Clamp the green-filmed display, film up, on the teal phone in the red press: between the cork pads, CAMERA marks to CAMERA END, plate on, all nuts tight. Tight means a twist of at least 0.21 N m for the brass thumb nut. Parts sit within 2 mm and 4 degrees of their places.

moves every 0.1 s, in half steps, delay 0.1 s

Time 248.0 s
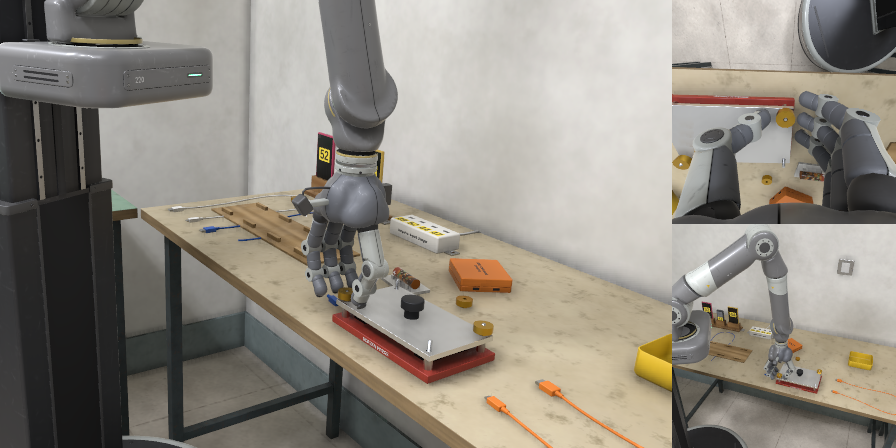C517 R510597493500600500436500577036t500469676i530528678m500528678r470528678e481433487

R500500500500444500500
R500500500500482500500
hold
hold
Rt500505500i500497501m500497501r500497501
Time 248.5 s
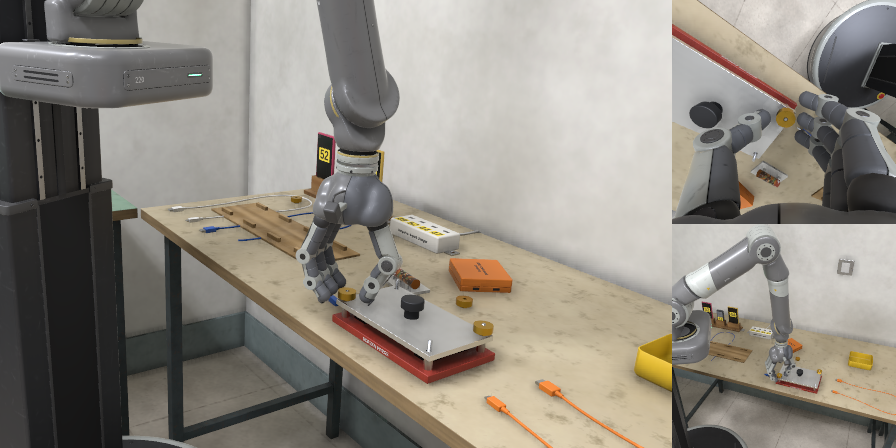C517 R511597493500600500409500541036t500469676i530528678m500528678r470528678e480434483

Rt500512500i500489501m500489501r500489501
Rt500512500i500489500m500489500r500489500
Rt500501499i500499499m500499499r500499499
Rt500501498i500503499m500499498r500503499
Rt500504497i500502499m500497498r500502499
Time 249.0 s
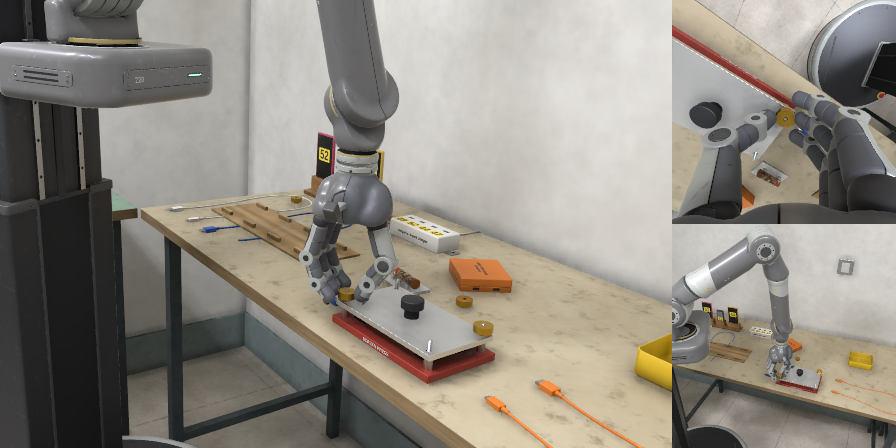C517 R510596493500600500409500541025t500477676i530520678m500525679r470520678e479434483

R500500500500508500500t500507497i500499499m500495498r500499499
R498500499500544500500
R498500499500584500500t500507498i500497499m500493498r500497499
R498500499500604500500
R498498499500606500500
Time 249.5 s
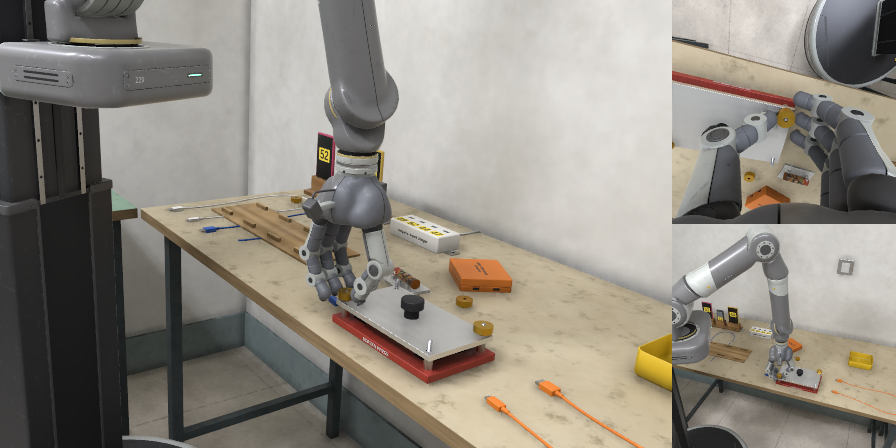C517 R510597493500600500435500576023t500479675i530520677m500525678r470520677e481434485

R498498501500606500500i500498500r500498500
R498500501500606500500
R498500501500606500500
R498498501500604500500m500492498
R499500502500604500500
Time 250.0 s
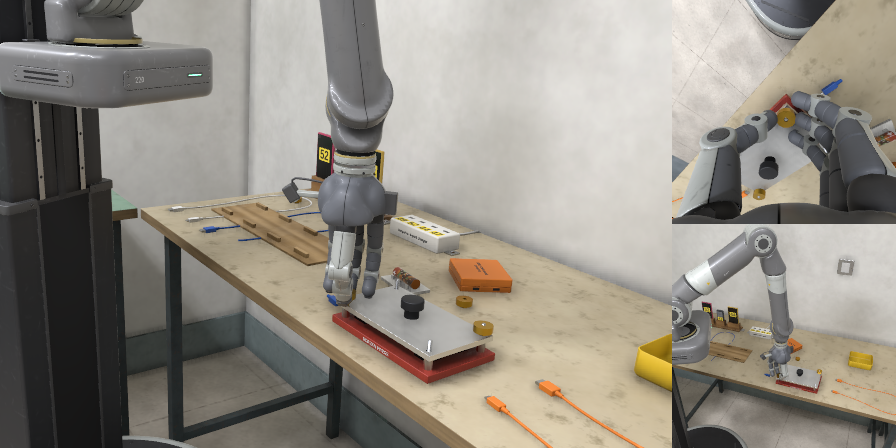C517 R510597493500600500532500595023t500479675i530518677m500525678r470518676e483432493

R499500502500606500500i500499500
R501500502500604500500r500499500
R501500502500604500500
R501500502500606500500t500507498
R501500502500606500500
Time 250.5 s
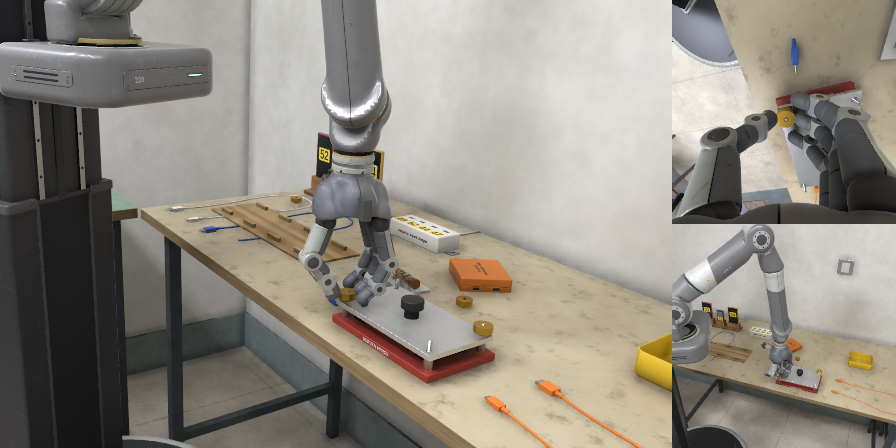C517 R509597493500600500598500522022t500479675i530517676m500525678r470517676e486432500

R500500500500604500500m500492498e509502533
R502500499500604500500
R502500501500606500500
R502500499500606500500
R502500499500604500500
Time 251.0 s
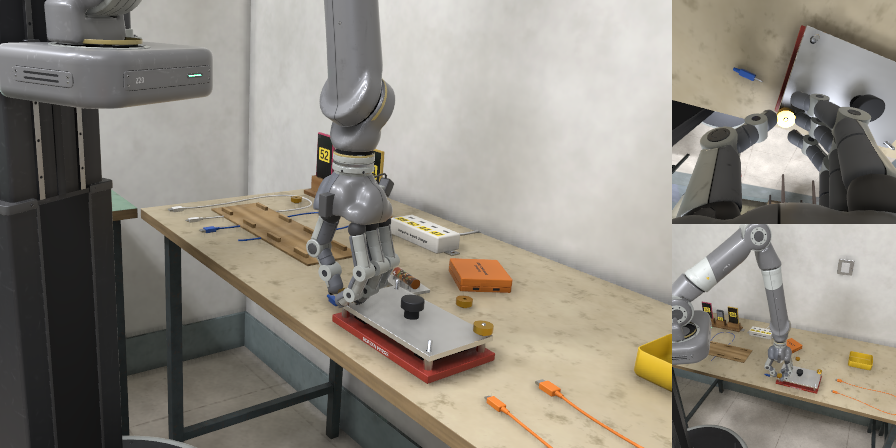C517 R509597494500600500570500428022t500479675i530517676m500525678r470517676e488432508

R502500499500604500500
R502500499500604500500m500492498
R501500498500606500500
R501500498500606500500
R499500498500604500500
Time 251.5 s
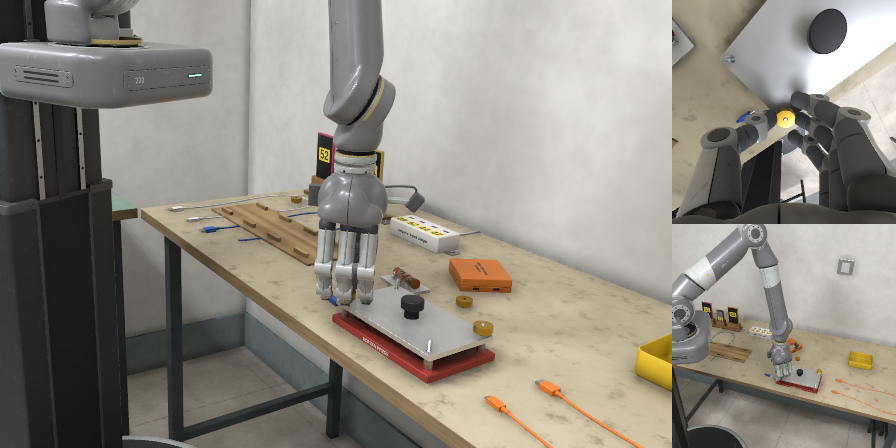C517 R510597494500600500475500403022t500479675i530517676m500524678r470517676e491434519

R499500498501604502500
R499500498501604502500
R499500498498606501500
R499500498498606501500i500499500
R499500498500604500500
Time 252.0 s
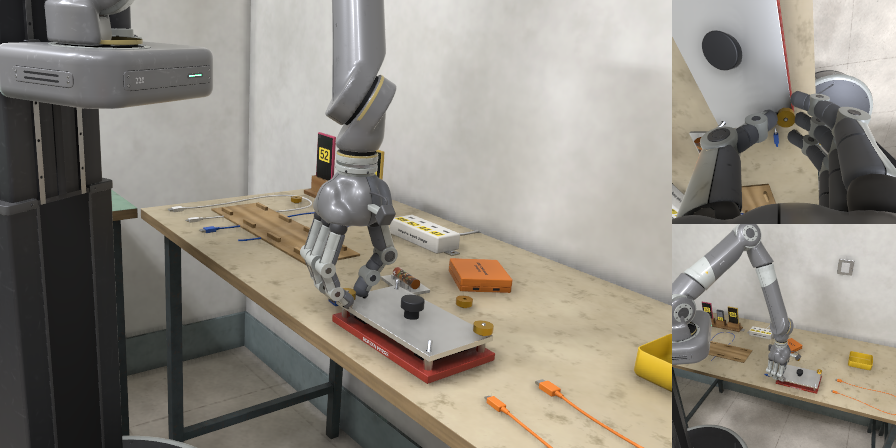C517 R511597493500600500404500471022t500479675i530517676m500524678r470517676e494439534

R498500499500604500500r500499500
R498500499500606500500m500491497
R498500499500606500500
R498500499501602502500
R498500499501596502500
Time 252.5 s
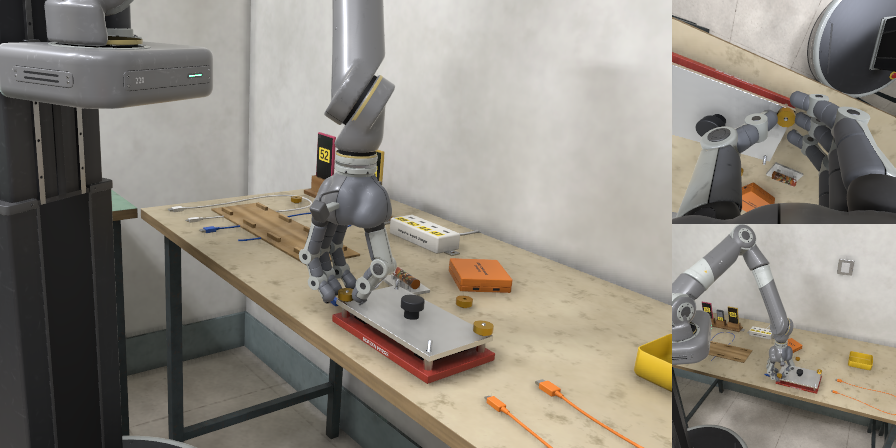C517 R510597493500600500425500566022t500479675i530516676m500524678r470516676e495446546

R498500501500562500500
R498500501500522500500
hold
hold
R500500500500494500500t500506498m500493498
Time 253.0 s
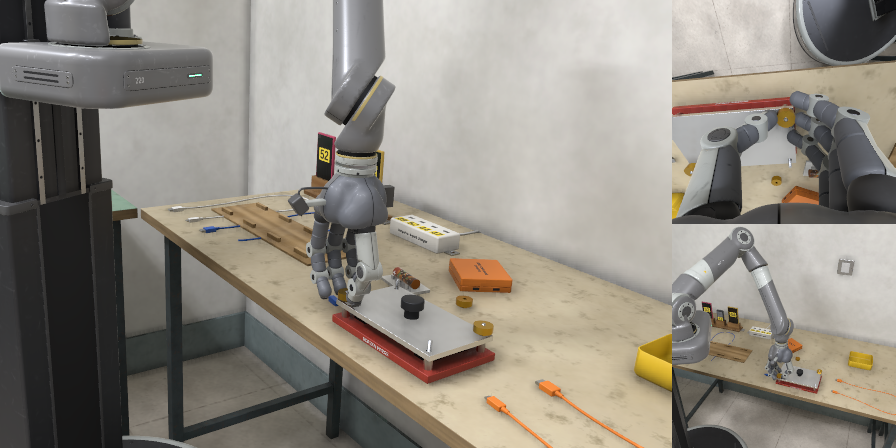C517 R510597493500600500454500589022t500479675i530516676m500525678r470516676e496449551

R500500500500486500500t500502499m500497499
R501500502500468500500t500499500i500501500m500501500r500501500
R501500502500450500500t500498500i500502500m500502500r500502500
R500500500500426500500t500497500i500504500m500503500r500504500
R501500502500406500500t500496500i500505500m500504500r500505500
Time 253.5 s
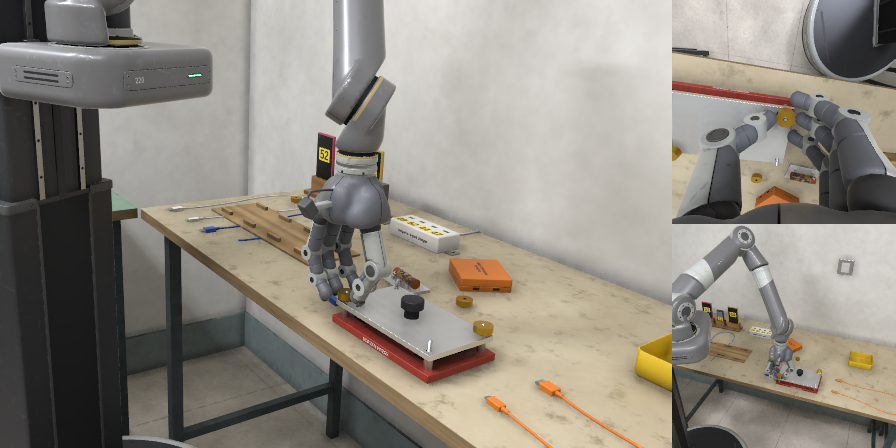C517 R510597493500600500429500570026t500477675i530517676m500526679r470517676e495448548

R501498502500400500500t500493500i500509501m500504500r500508501
R500498500500400500500i500508501m500501499r500508501e497478466
R501500502500398500500i500507501
R499500502500398500500m500499500r500504501
R501500502502398499500
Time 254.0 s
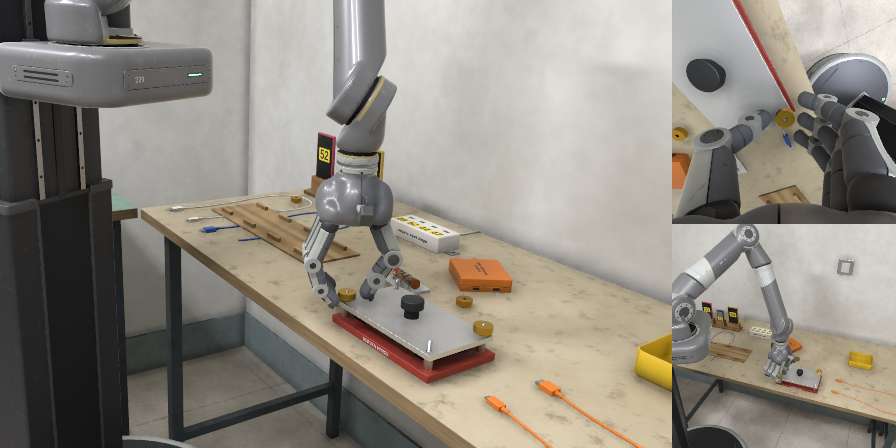C517 R510597493500600500402500481035t500470675i530527677m500529678r470526677e495441539

R498500501502398499500
R498498501500400500500
R498498501500400500500r500501500
R498500501500398500500
R498500501502400499500
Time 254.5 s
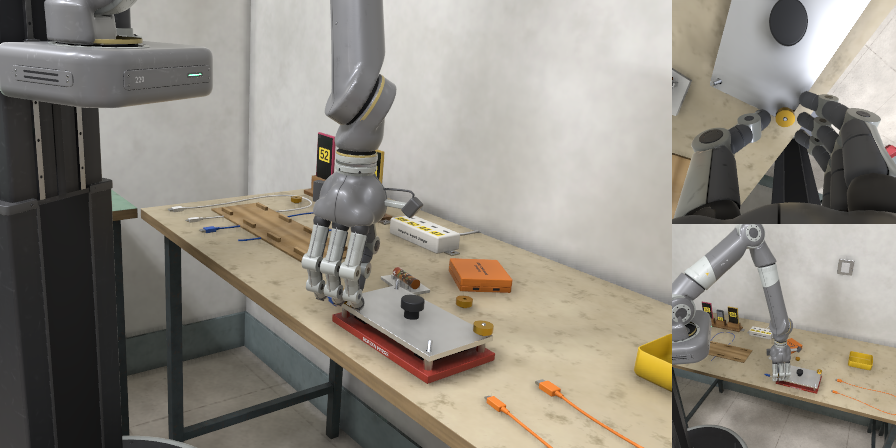C517 R510597494500600500462500408036t500470675i530528678m500529678r470528678e492435525

R498500501502400499500
R498500499500400500500
R498500499500400500500
R500498500500398500500
R499498498500400500500
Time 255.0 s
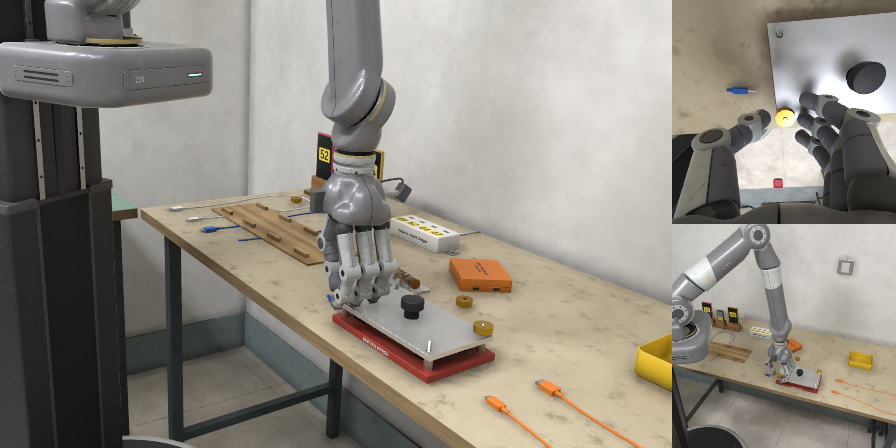C517 R510597493500600500556500417036t500470675i530528678m500529678r470529678e489433512

R498500499500400500500
R498500499500400500500
R499500498501400502500
R499500498501400502500
R499500498500400500500
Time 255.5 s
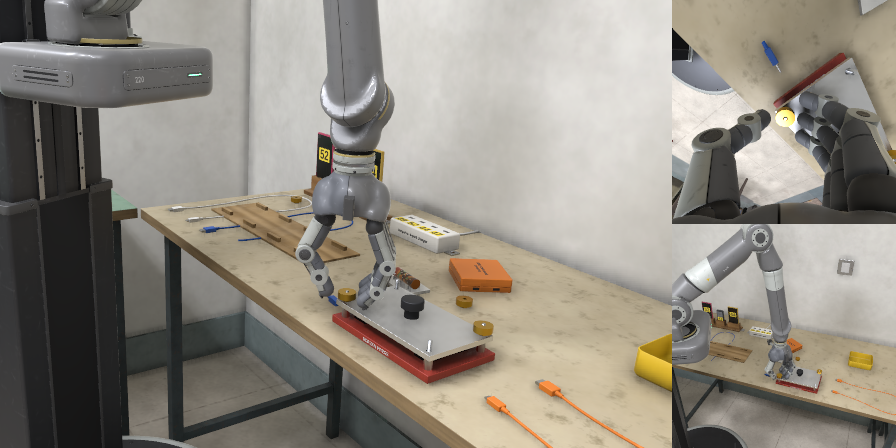C517 R509597493500600500600500500036t500470675i530528678m500529678r470529678e487432504

R499500498500398500500
R501500498500400500500
R501500498500400500500
R502500499500400500500
R500500500500400500500
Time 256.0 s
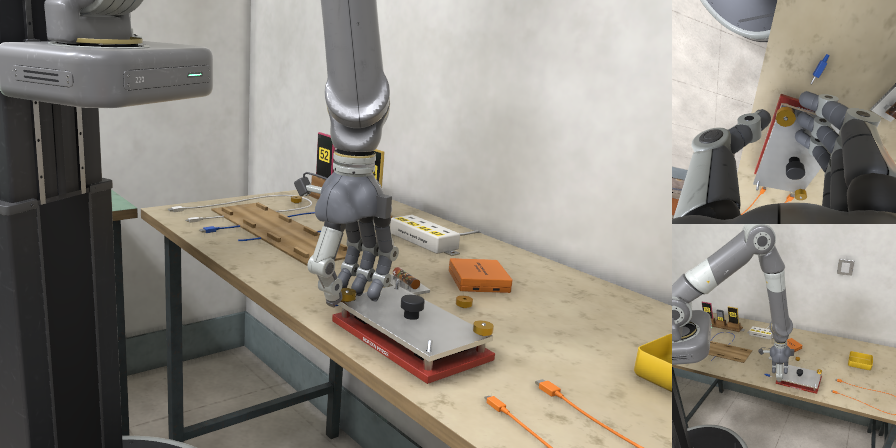C517 R510597493500600500555500583036t500470675i530528678m500529678r470529678e485432497

R502500499500400500500e492502479
R502500499500400500500
R502500499500400500500
R500500500500400500500
R500500500500398500500
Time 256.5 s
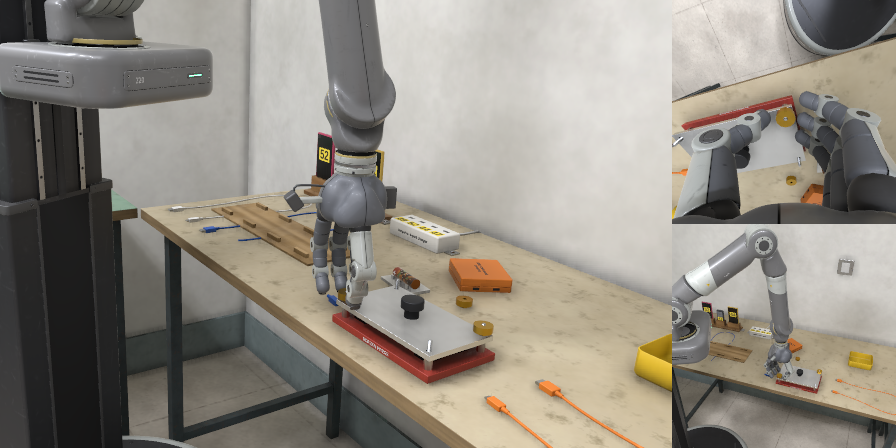C517 R510597493500600500462500592036t500470675i530528678m500529678r470529678e482433491

R502498501500398500500e490504472
R502498501500408500500
R500500500500444500500
R500502500500480500500
hold
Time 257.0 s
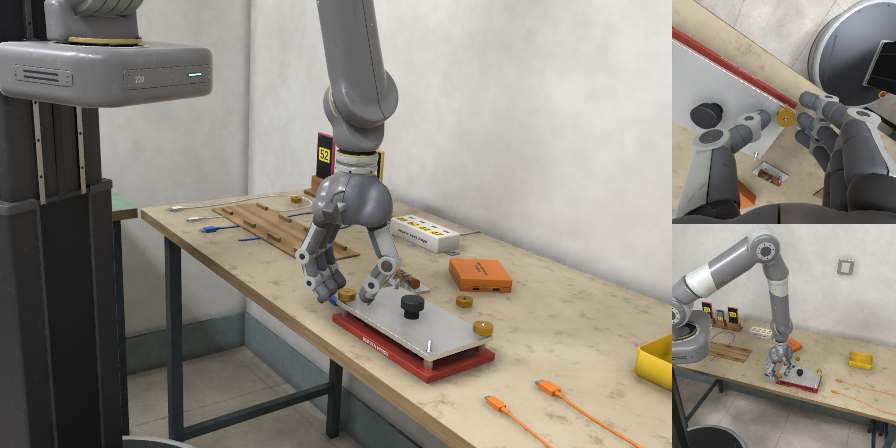C517 R510597493500600500409500541036t500470675i530528678m500529678r470529678e480434483

hold
Rt500503501i500497501m500495500r500496500
Rt500511501i500489501m500487500r500488500
hold
Rt500500499i500500499m500499500r500501500
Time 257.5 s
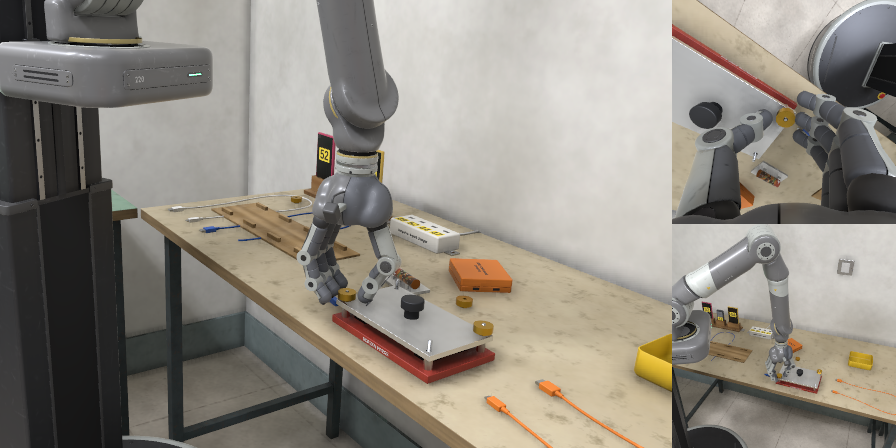C517 R510597493500600500409500541026t500474676i530523679m500524679r470523678e480434483

Rt500499498i500503499m500499498r500504499
R502500499t500502497i500503499m500497497r500503499
R500500500500508500500t500506497i500499499m500495497r500499499
R500500500500546500500m500495498
R499498498500588500500t500506498i500496499m500494498r500497499
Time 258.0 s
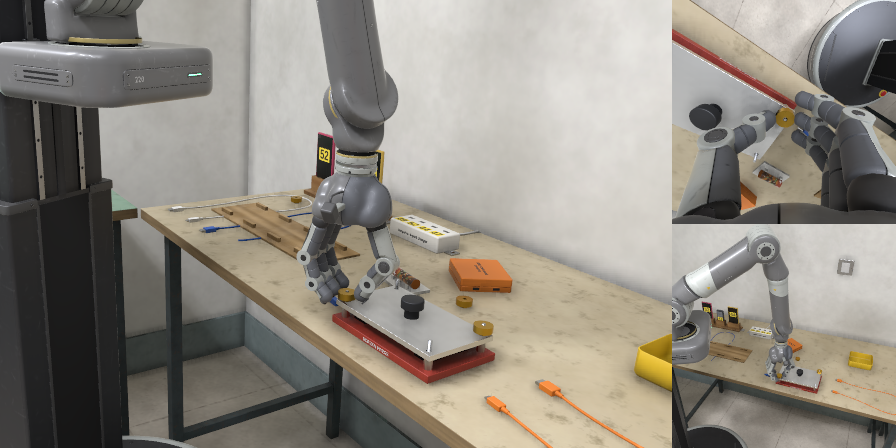C517 R510597493500600500412500548023t500477674i530522677m500524678r470523677e480434483

R499498498500604500500t500505499
R498500499500608500500m500493499
R498500499500608500500r500498500
R498498501500606500500m500492498
R498500501500606500500t500505499i500499500
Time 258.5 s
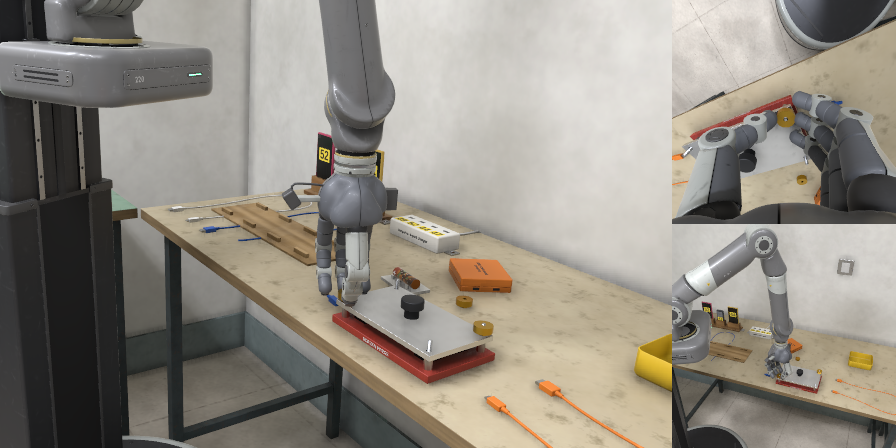C517 R510597493500600500493500600023t500479674i530519677m500525679r470520676e483433491

R498500501500606500500m500491498r500499500
R500500500500606500500i500499500r500499500
R500500500500606500500i500499500
R500500500500606500500t500506498i500499500r500499500
R500500500500608500500m500490497r500499500
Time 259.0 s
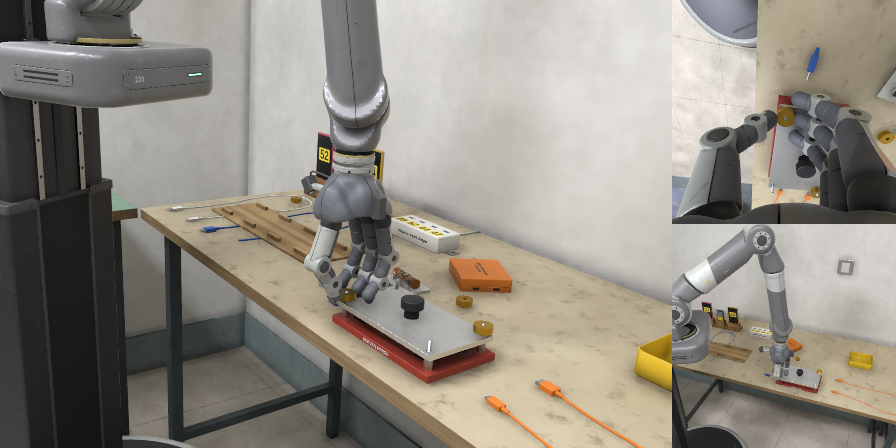C517 R509597493500600500582500557022t500479674i530518677m500524679r470518676e485432498

R500500500500608500500i500499500
R500500500500606500500r500499500
R500500500500606500500e508502531
R500500500500606500500
R500500500500606500500
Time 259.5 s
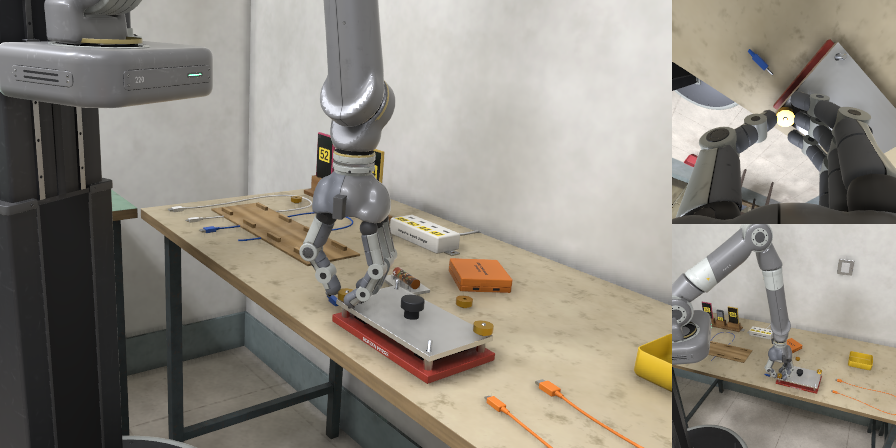C517 R509597493500600500591500458022t500479674i530517676m500524679r470517676e487432505

R500502500500606500500
R500500500500606500500
R500500500500608500500
R500502500500608500500
R502500499500606500500
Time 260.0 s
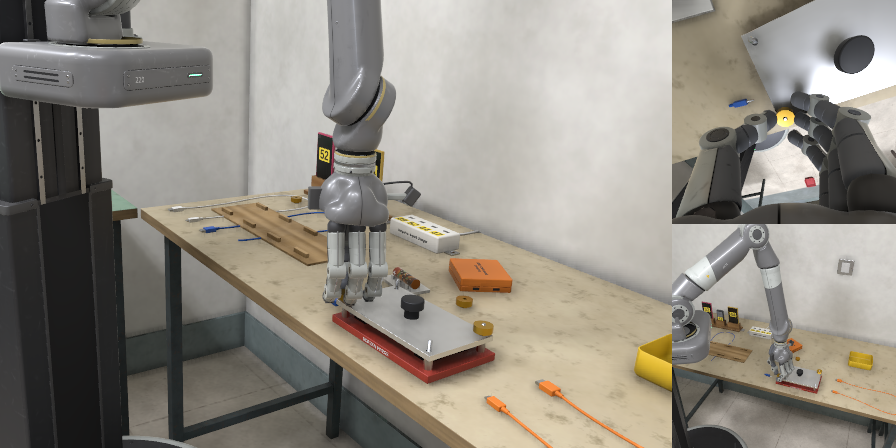C517 R510597494500600500510500400022t500479674i530517676m500524679r470517676e490433514

R500500500500606500500
R499502498498606501500
R499500498499606502500
R499500498500606500500
R499502498500606500500
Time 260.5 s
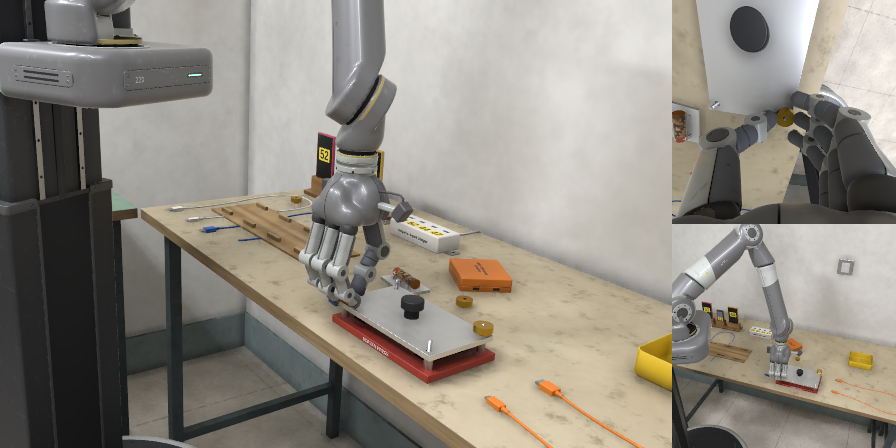C517 R510597493500600500420500441022t500478674i530517676m500524679r470517676e493437529

R499500498500606500500
R499500498498608501500
R498502501500608500500
R500502500500604500500e505532548
R500502500501598502500
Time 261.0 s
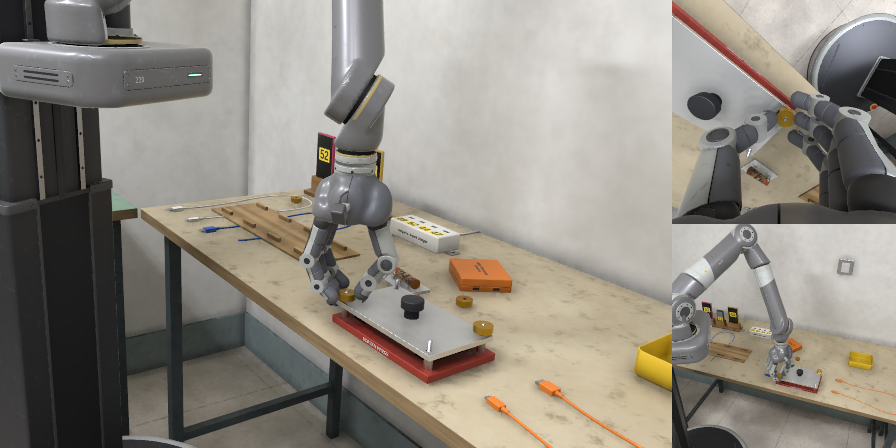C517 R510597493501600500408501538022t500479674i530517676m500524679r470517676e495443542

R503502503501562502500
R501502502500522500500
hold
hold
R500502500t500504499m500492497
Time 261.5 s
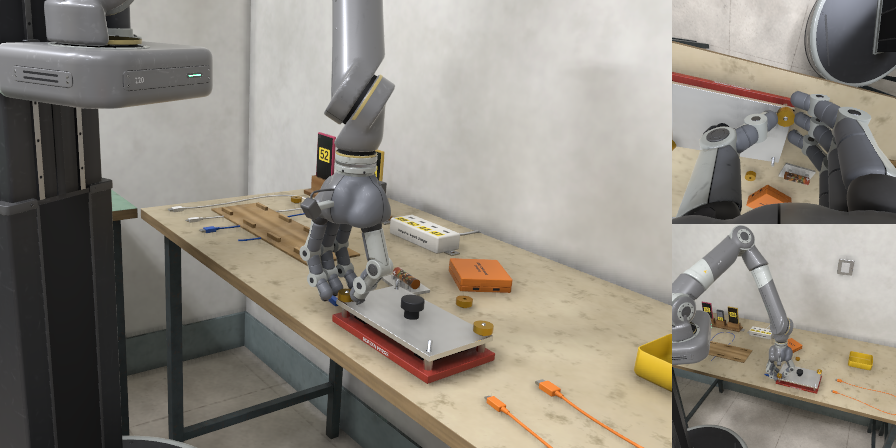C517 R510597493500600500429500570022t500479674i530517676m500524679r470517676e495447549

Rt500502500m500497499
Rt500499500i500501500m500501500r500501500
Rt500498500i500502500m500502500r500502500
Rt500496500i500504500m500503500r500504500
Rt500495500i500505500m500504500r500505500
Rt500491501i500509501m500505500r500509501
Ri500509501m500503499r500509501
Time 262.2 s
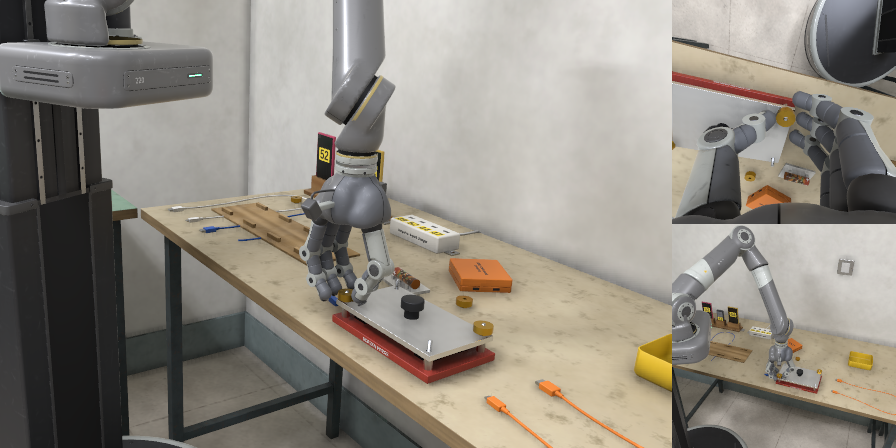C517 R510597493500600500428500570029t500476674i530520676m500528679r470520676e495448549

Ri500507501r500507501
Rt500497501i500504501m500500499r500504501
hold
hold
R500496500i500501500
R500478500
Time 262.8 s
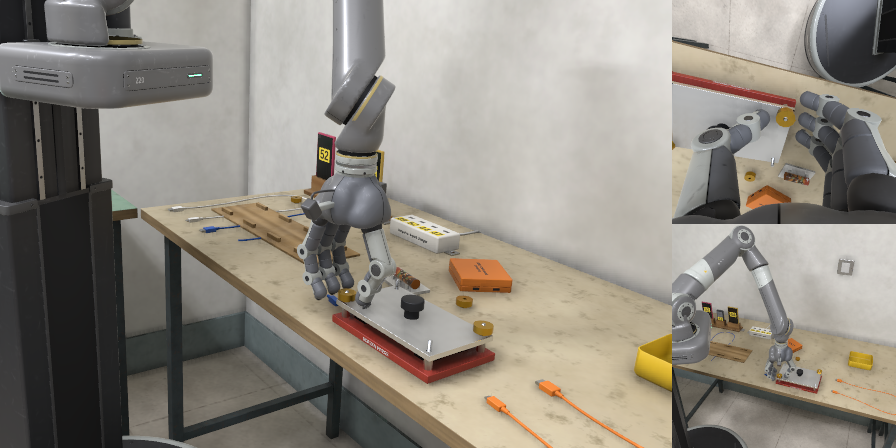C517 R510597493500600500428500570039t500468676i530529678m500530678r470529678e495448549

R500454500
R499430502500498500500
R498412509500494500500
R496400524500478500500
R493398543501458502500
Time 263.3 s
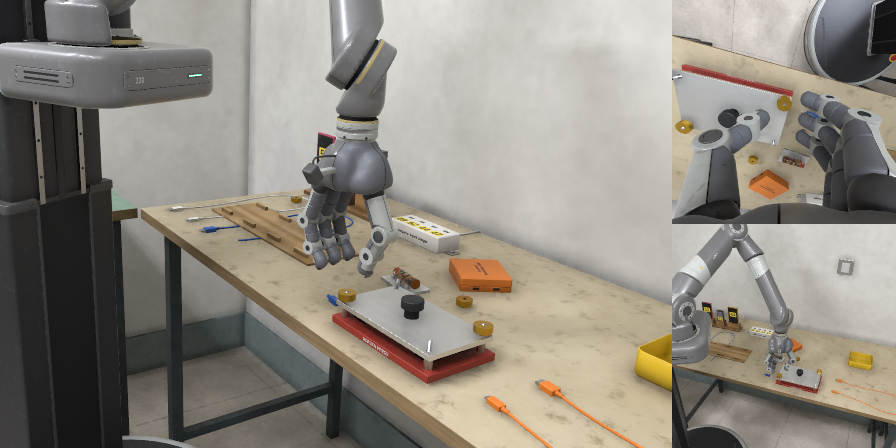C517 R510582494501600500427500568039t500468676i530530678m500530678r470529678e487436551

R489412565501436502500
R485434583499420502500
R483460592498412501500
R484478595500408500500
R484490593501410502500
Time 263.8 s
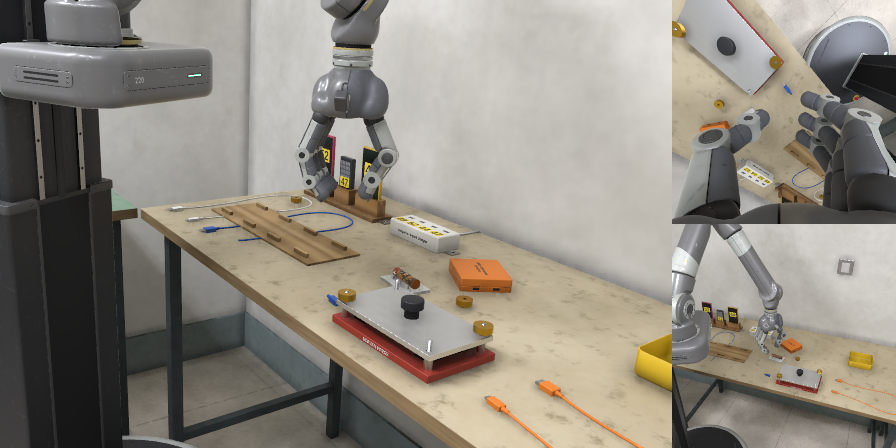C517 R507561512501600500401501512039t500468676i530530678m500530678r470529678e464415557

R484496593501410502500
R484500595501410502500
R484500593502410499500
R483500592502412499500
R483498592500412500500
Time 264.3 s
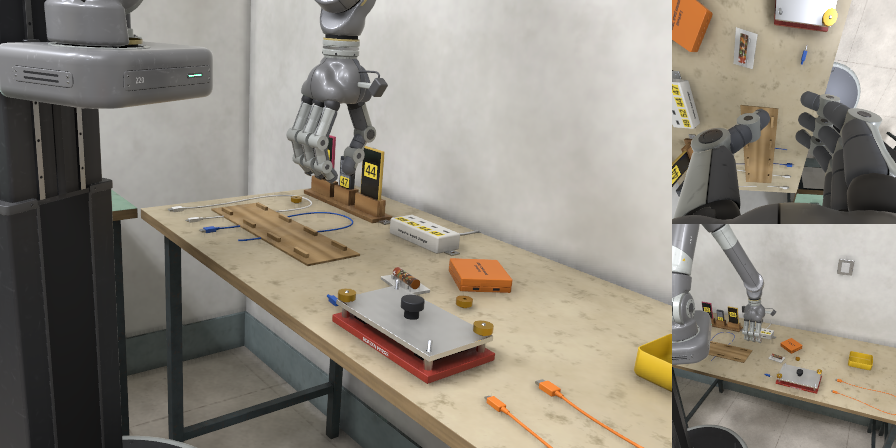C517 R503560539500600500428500431039t500468676i530530678m500530678r470529678e452408558

R484500593501412502500
R486500595502412501500
R486500593502410499500
R483500592502412499500
R481498592501412502500
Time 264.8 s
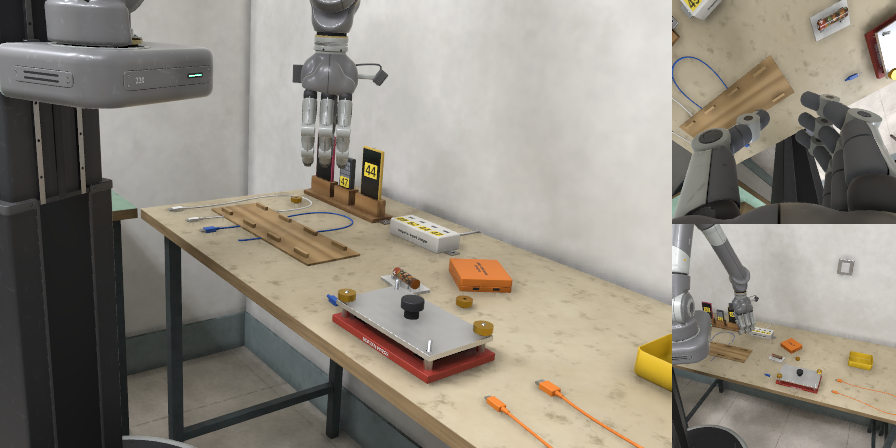C517 R499560565500600500506500400039t500468676i530530678m500530678r470529678e446407560

R484498593501412502500
R486500593502412499500
R483500592502410499500
R483500592502410499500
R483500592501412502500
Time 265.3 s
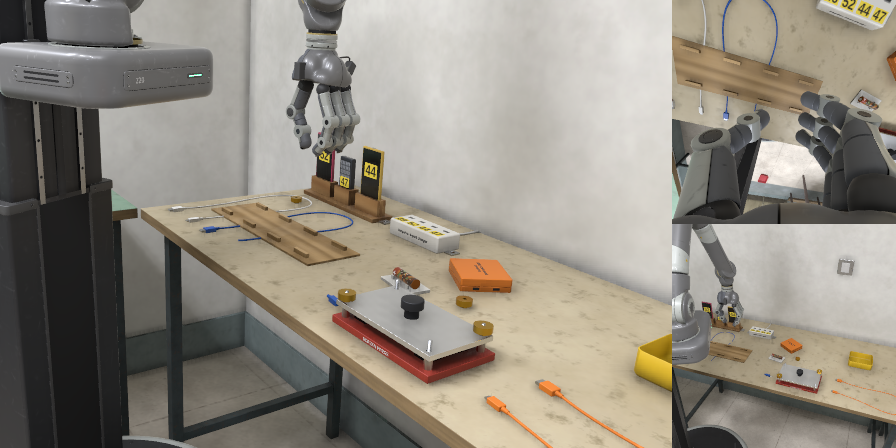C517 R494560591500600500580499440039t500468676i530530678m500530678r470529678e446408565

R484500593501412502500
R486500593502412499500
R483500592502412499500
R483498592502412501500
R484500593501410502500e514526529
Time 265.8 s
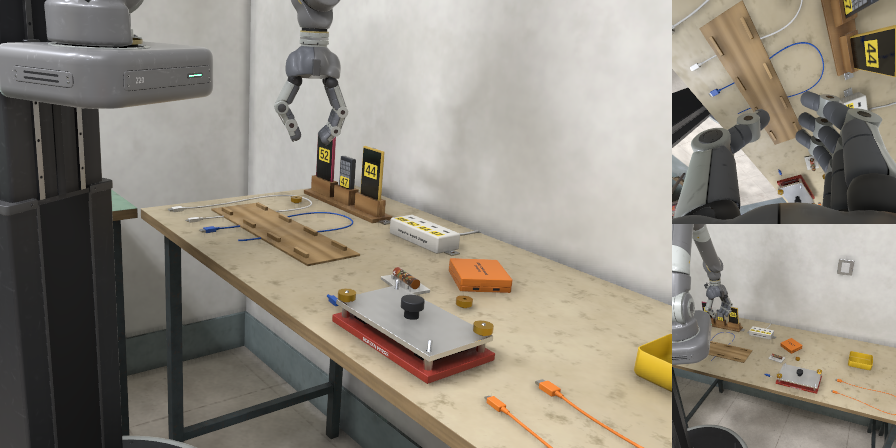C517 R490560617500600500597500522039t500468676i530530678m500530678r470529678e449413571

R485500591500412500500
R484504593502410499500
R483512592502410499500
R485532591502412499500
R485550589502414499500
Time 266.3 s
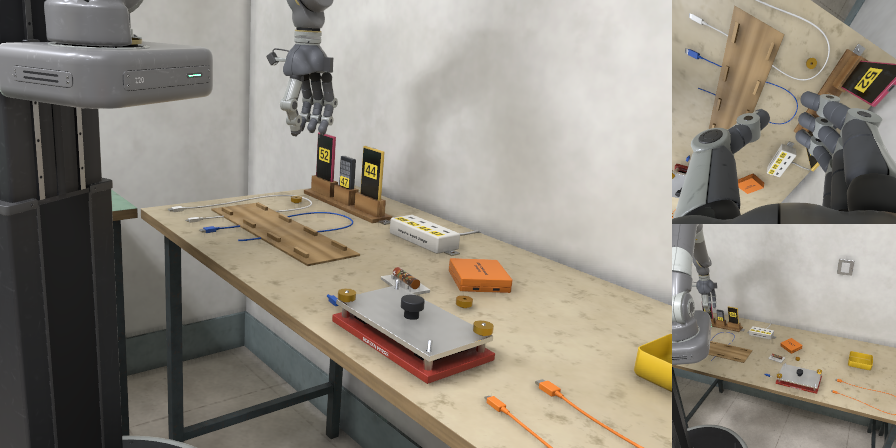C517 R486561643500600500545500589039t500468676i530530678m500530678r470529678e454423580

R486576578500426500500
R490596561502442499500
R492602539502462499500
R495594520502478499500
R498576507502490499500
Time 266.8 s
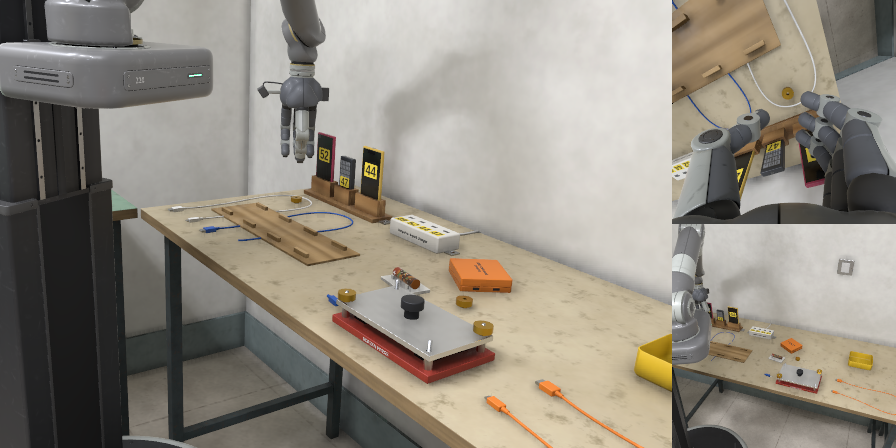C517 R483582662500600499484501599039t500468676i530530678m500530678r470529678e462445594

R501554502
R500528500502500499500
R499510498
R499500498502500499500
hold
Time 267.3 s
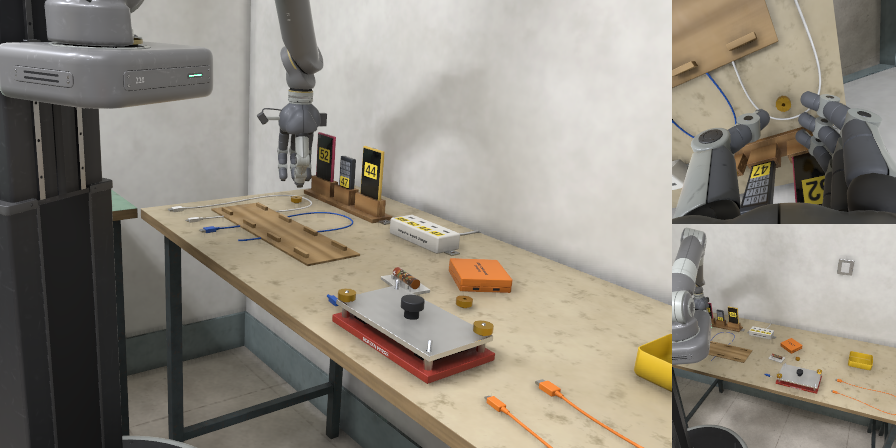C517 R482595663500600500479500598039t500468676i530530678m500530678r470529678e464454598

R500500500
R500514500
R500530500
R500538500
R499538498
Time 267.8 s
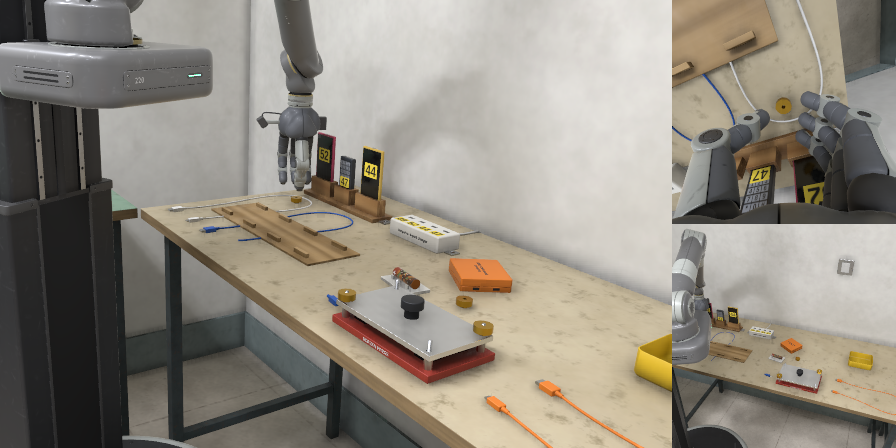C517 R482598663500600500479500598039t500468676i530530678m500530678r470529678e464457599

R500530500
R500522500
R500514500
R499510498
R499506498
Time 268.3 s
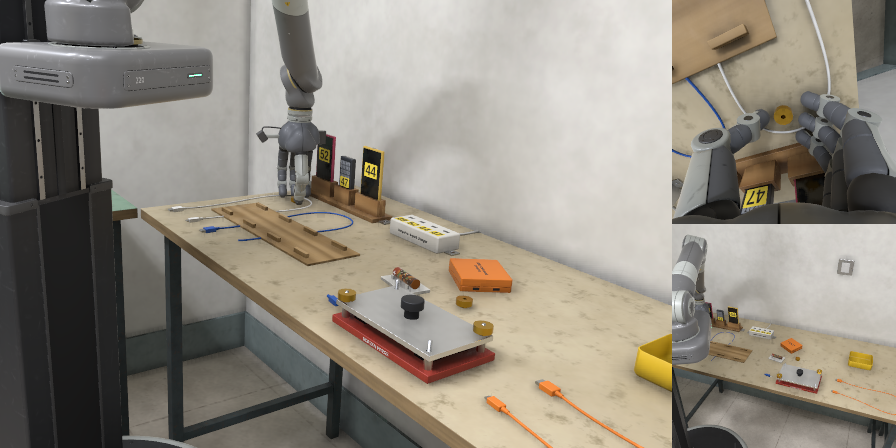C517 R482606663500600500479500598039t500468676i530530678m500530678r470529678e465463600

hold
hold
hold
Rt500508500i500493500m500493500r500493500
Rt500512500i500488500m500489500r500488500
Rt500512500i500488500m500489500r500488500
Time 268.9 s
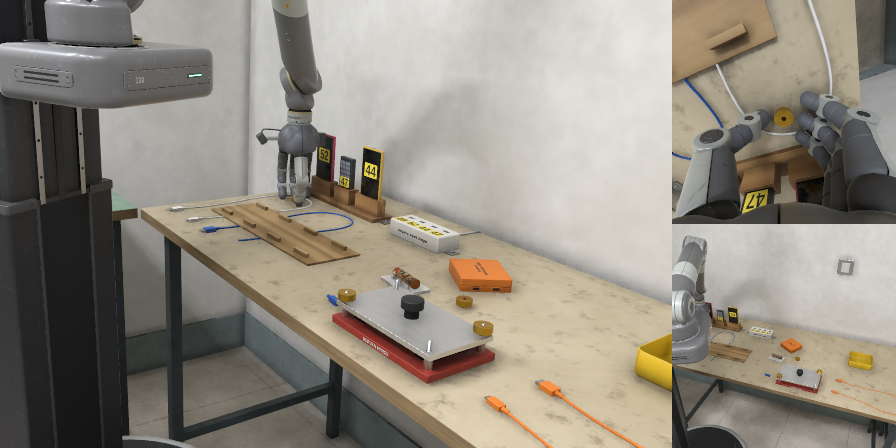C517 R482607663500600500479500598033t500471676i530527678m500528678r470527678e465463601

Rt500504500i500498500m500497500r500499500
Rt500502498r500501499
Rt500504497i500502499m500498498r500501499
Rt500506497i500499499m500496498
Rt500505498
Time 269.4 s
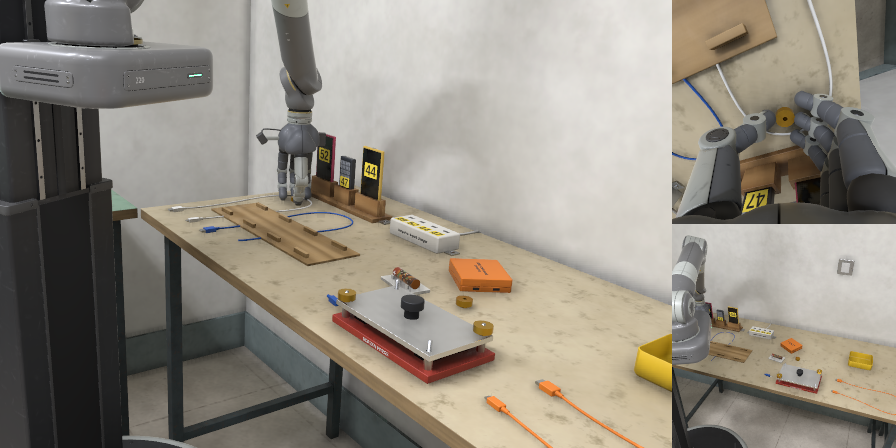C517 R482607663500600500479500598024t500477675i530522678m500524678r470521677e465463601

R500496500t500505499i500497500m500494499r500498500
R500488500t500504499
R500480500m500493498
R500474500t500504499m500492498r500498500
R498462499
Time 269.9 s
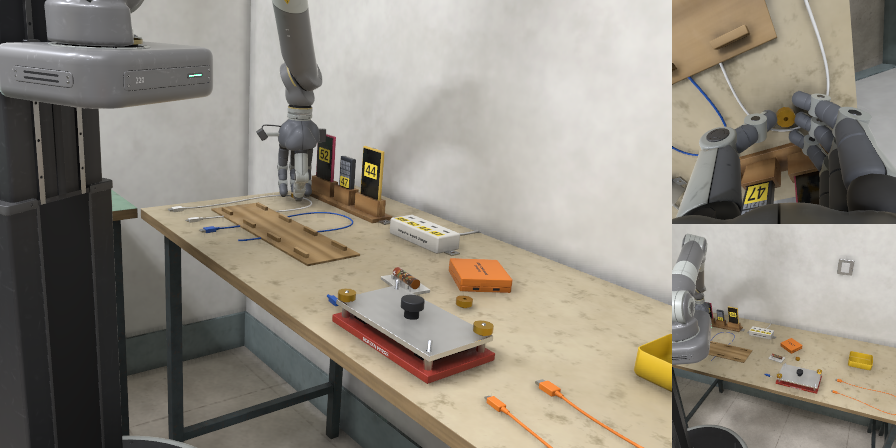C517 R482604663500600500479500598023t500478675i530519677m500525678r470519677e465461600

R500442500
R501420498t500505499i500499500
R501402489500498500500
R506394476500496500500
R514394459498492501500
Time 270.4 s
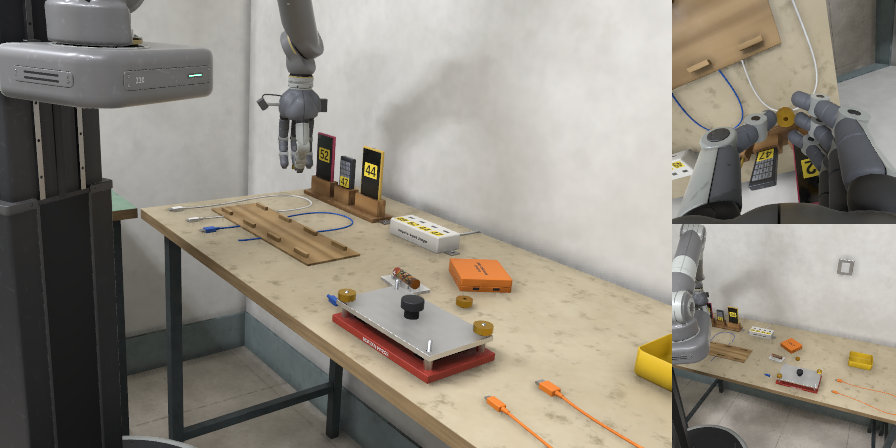C517 R483584662500600501478499598023t500478675i530518677m500524678r470517677e463447594

R521404438498488501500
R526420420498484501500
R532440402499480502500m500491498r500499500
R533460394499478502500
R536478389498478501500
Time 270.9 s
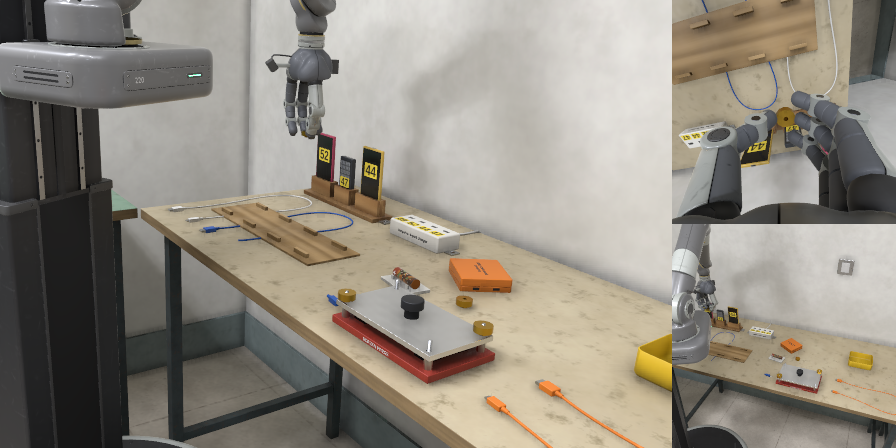C517 R489562641500600501464499593023t500478675i530518677m500524679r470517677e463426575

R537492384498478501500
R537498384498476501500e511472435
R537500384498476501500e509474435
R537500384498478501500e509478433
R538500386498478501500e509482433
